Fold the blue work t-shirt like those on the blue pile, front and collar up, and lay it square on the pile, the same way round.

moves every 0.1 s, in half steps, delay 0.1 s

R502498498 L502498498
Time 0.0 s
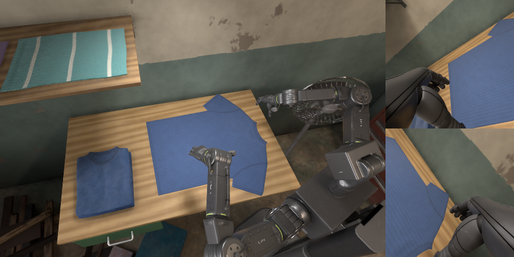C555 R600741449500600500445500583081t513490603i518589604m503590605r489590602l476588586e690695427 L515725363500600500556500417081t513510603i518411604m503410605r489410602l476412586e526689268

B499503499
B496510495
B493519490
B490529485
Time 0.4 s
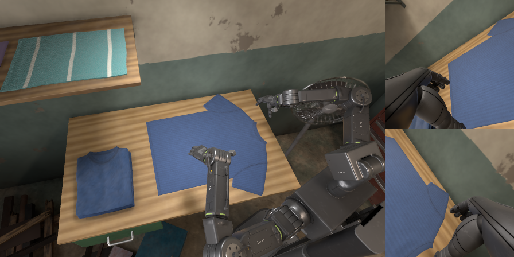C555 R600742447500600500445500584081t513490603i518589604m503590605r489590602l476588586e689695425 L514724362500600500555500416081t513510603i518411604m503410605r489410602l476412586e525689267

B487538480
B484545476
B482552473
B480557470
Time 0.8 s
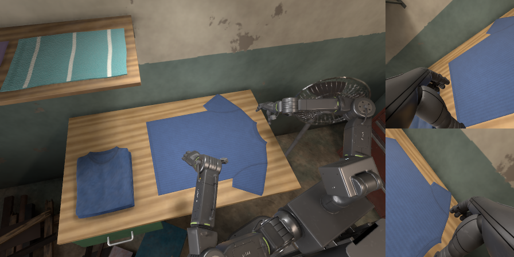C555 R597741433500600500452500588081t513490603i518589604m503590605r489590602l476588586e684695403 L504724354500600500548500413081t513510603i518411604m503410605r489410602l476412586e508689258

B479561468
B478564467
B478565467
B479564467
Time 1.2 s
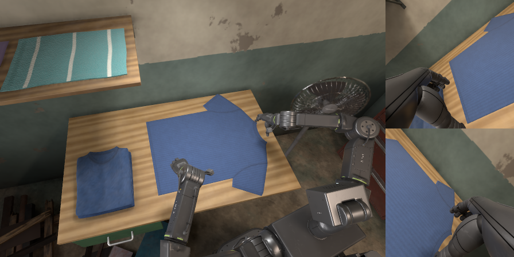C555 R591741414500600500461500592081t513490603i518589604m503590605r489590602l476588586e675695376 L491724345500600500540500408081t513510603i518411604m503410605r489410602l476412586e485688249

B479561468
B480557470
B482552473
B484546476
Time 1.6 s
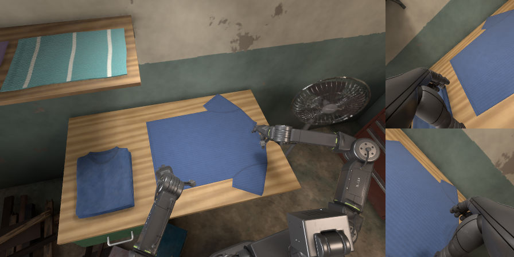C555 R583741397500600500469500595081t513490603i518589604m503590605r489590602l476588586e664695352 L477725337500600500531500405081t513510603i518411604m503410605r489410602l476412586e464688243

B487538480
B490529485
B493520490
B496510495
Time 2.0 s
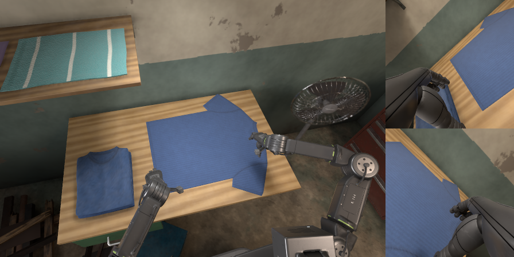C555 R578741389500600500474500597081t513490603i518589604m503590605r489590602l476588586e657695340 L470725334500600500526500404081t513510603i518411604m503410605r489410602l476412586e452688241

hold
hold
hold
hold
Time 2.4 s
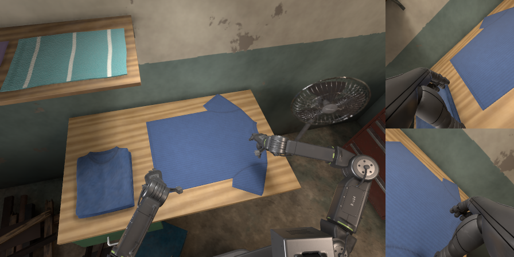C555 R579741389500600500474500597081t513490603i518589604m503590605r489590602l476588586e657695339 L471725334500600500526500403081t513510603i518411604m503410605r489410602l476412586e451688240

hold
hold
L494500496500498500500
L482502495502494498500e498506492
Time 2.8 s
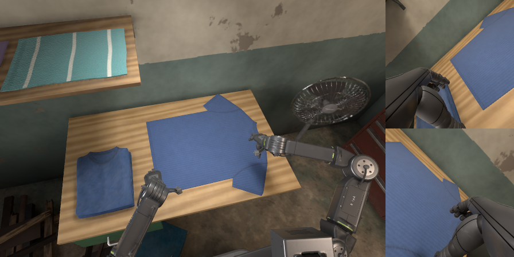C555 R579741388500600500474500597081t513490603i518589604m503590605r489590602l476588586e657695339 L470725334500600500526500404081t513510603i518411604m503410605r489410602l476412586e451689240

L467508490504490496500e495516482
L451514485506486494500e493524476
L439522482506482492500e490534469
L429530480507478488500e490542467
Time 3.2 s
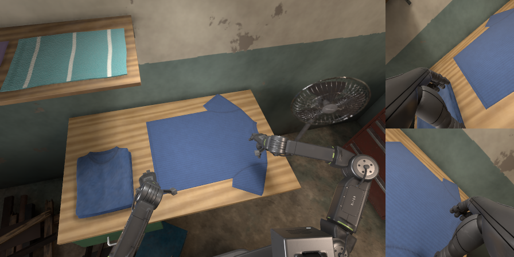C555 R579741388500600500474500597081t513490603i518589604m503590605r489590602l476588586e657695339 L463727332503600503533502406081t513510603i518411604m503410605r489410602l476412586e450693236

L427542482507478486500e488552467
L429556484507478484500e486564471
L435568488507480484500e483574479
L446580497507484484500e483580489
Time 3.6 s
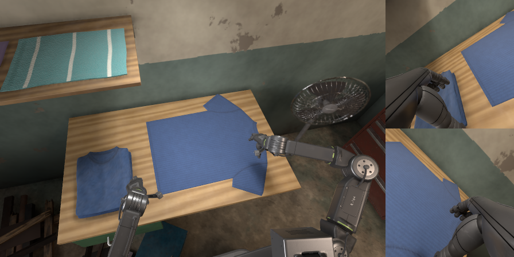C555 R579741388500600500474500597081t513490603i518589604m503590605r489590602l476588586e657695339 L451735330512599508545502411081t513510603i518411604m503410605r489410602l476412586e447703231

L463592508505488484500e482584501
L483600521503494484500e481586519
L504602534501500486500e482582535
L523598549501506490500e485576551
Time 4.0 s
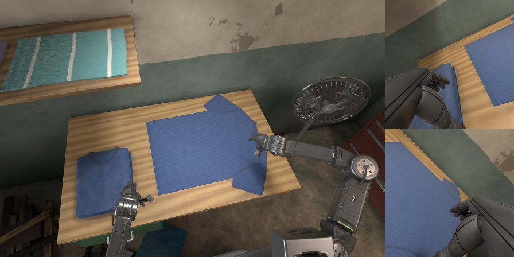C555 R578741388500600500474500597081t513490603i518589604m503590605r489590602l476588586e657695339 L446751333521597511549500413081t513510603i518411604m503410605r489410602l476412586e445716232

Re498500500 L539592558498510494500e486566563
L548584563498514500500e488552573
L556570566498520506500e491534580
Re498498500 L558562564495522512500e495516582
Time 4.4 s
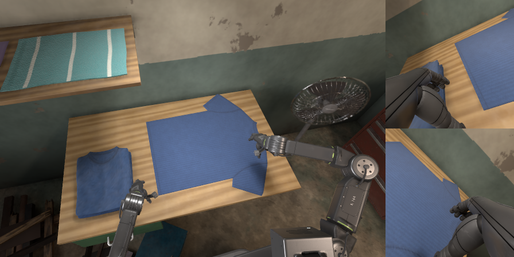C555 R578741388500600500474500597081t513490603i518589604m503590605r489590602l476588586e657694339 L453765343524597508542497409081t513510603i518411604m503410605r489410602l476412586e443726243

L557550560495522516500e497502582
L549540553495520520500e499490578
L539530544495520522500e502482570
L528522538497518524500e504478562
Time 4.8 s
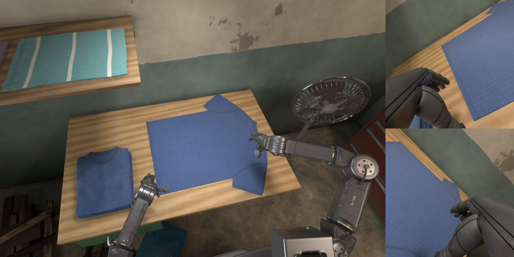C555 R579741388500600500474500597081t513490603i518589604m503590605r489590602l476588586e657694339 L461773353515599503531498405081t513510603i518411604m503410605r489410602l476412586e443725256

Re498498500 L518514529497514522500e505474550
L511508523499512520500e507474543
L505504516499508518500e506476532
R502498498 L503502510499506514500e505484524
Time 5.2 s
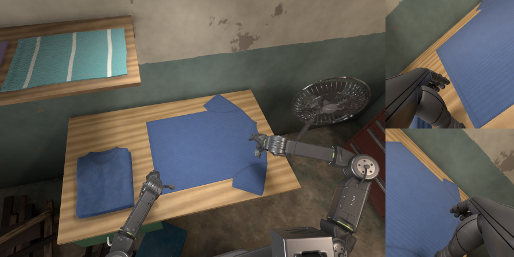C555 R579741388500600500474500597081t513490603i518589604m503590605r489590602l476588586e657694339 L463775357504600501524500403081t513510603i518411604m503410605r489410602l476412586e444721262

Le503488514
hold
hold
hold
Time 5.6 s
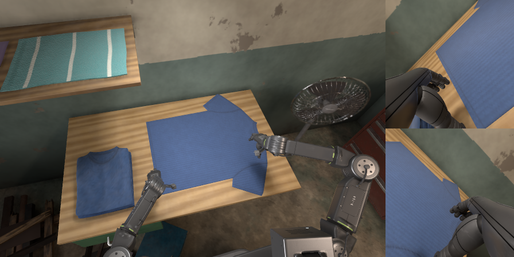C555 R579741388500600500474500597081t513490603i518589604m503590605r489590602l476588586e657694339 L463776358500600500523500403081t513510603i518411604m503410605r489410602l476412586e444719264

hold
hold
hold
L502496498
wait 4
R498500496498500502500
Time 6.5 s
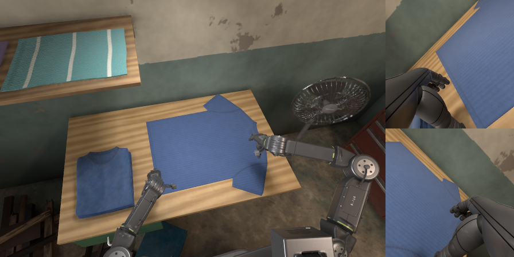C555 R579741388500600500474500597081t513490603i518589604m503590605r489590602l476588586e657694339 L463775358500600500523500403081t513510603i518411604m503410605r489410602l476412586e444719264

R491504489493504510500
R475510476485508523500
R460514462474514536500e502510504
R441516446461522552500e502508504
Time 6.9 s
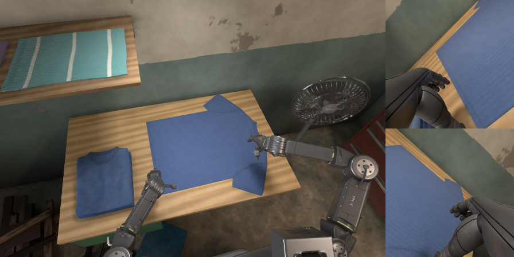C555 R575743385490599493477505597081t513490603i518589604m503590605r489590602l476588586e657695339 L463775358500600500523500403081t513510603i518411604m503410605r489410602l476412586e444719264

R426514431446532565500e500508504
R413506419429542578500e500510504
R405492410411554587500e502514504
R403474410390566594500e502514504 L502498498
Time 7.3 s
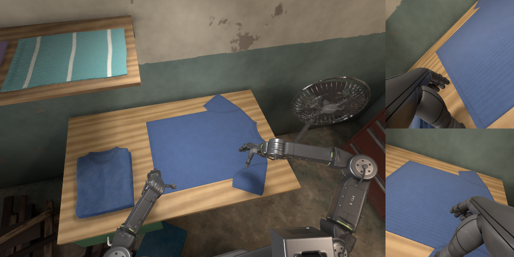C555 R560744372449579467491533594081t513490603i518589604m503590605r489590602l476588586e657696340 L463775358500600500523500403081t513510603i518411604m503410605r489410602l476412586e444719264

R407454418370578596500e508516502
R416438435350590595500e504518504
R430430460330598590500e506522504
R447430489313604585500e504522506
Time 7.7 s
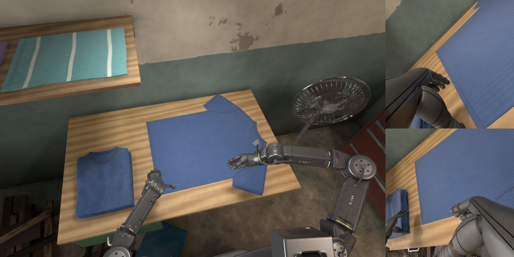C555 R543733361405508469493589546081t513490603i518589604m503590605r489590602l476588586e658698340 L463775358500600500523500403081t513510603i518411604m503410605r489410602l476412586e444719264

R467442518299606580500
R489466541289608577500
R513496557283608575500
R532530566281610573500e506522504
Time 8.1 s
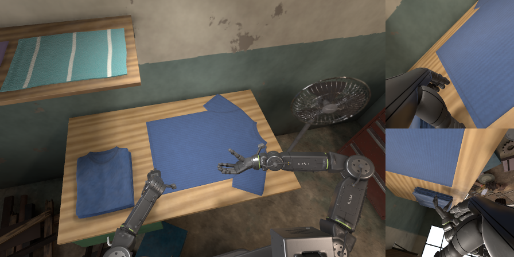C555 R539724368416472547450574455081t513490603i518589604m503590605r489590602l476588586e658701341 L463775358500600500523500403081t513510603i518411604m503410605r489410602l476412586e444719264

R550564563285612571500e504522504
R565592550295614570500e502518504
R578612533310618567500e500518504
R585624513326620560500e502514504
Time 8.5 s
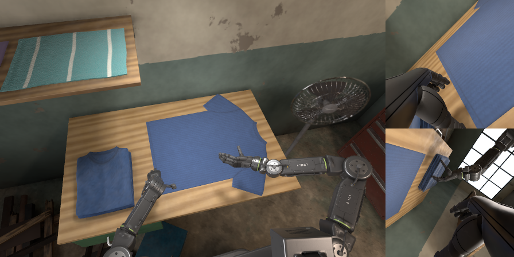C555 R550739379465538586407484468081t513490603i518589604m503590605r489590602l476588586e659704342 L463775358500600500523500403081t513510603i518411604m503410605r489410602l476412586e444719264

R593626492345622553500e500512502
R594622474365622544500e498510504
R592610462386618533500e496508504
R589596453404610522500e496508504
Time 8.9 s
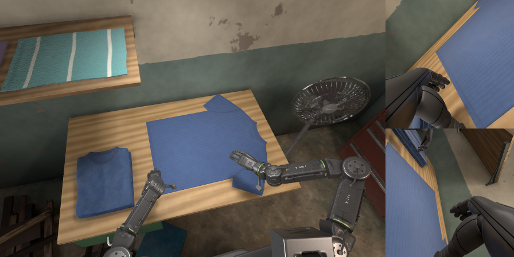C555 R563758376491586550418465546081t513490603i518589604m503590605r489590602l476588586e659706342 L463775358500600500523500403081t513510603i518411604m503410605r489410602l476412586e444719264

R581580449423598515500e498506502
R571562450439584508500e498504502
R561546456456568501500e498500502
R546532465468552498500
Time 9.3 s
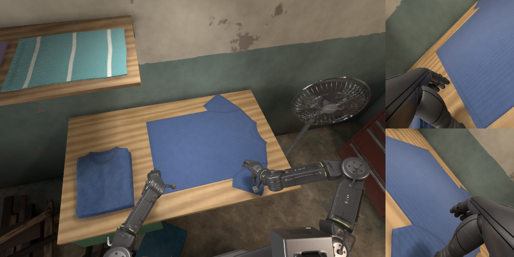C555 R576772367498599511459489591081t513490603i518589604m503590605r489590602l476588586e660707342 L463775358500600500523500403081t513510603i518411604m503410605r489410602l476412586e444719264

R529520478480534497500
R517510487
hold
hold
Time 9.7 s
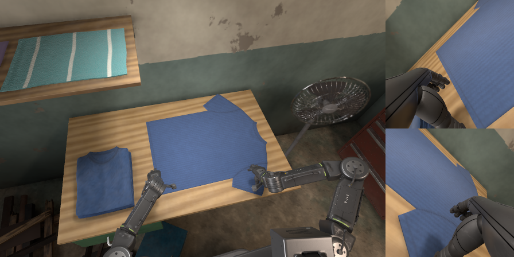C555 R581775364500600500477500597081t513490603i518589604m503590605r489590602l476588586e659708342 L463775358500600500523500403081t513510603i518411604m503410605r489410602l476412586e444719264

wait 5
R502498496
hold
hold
hold
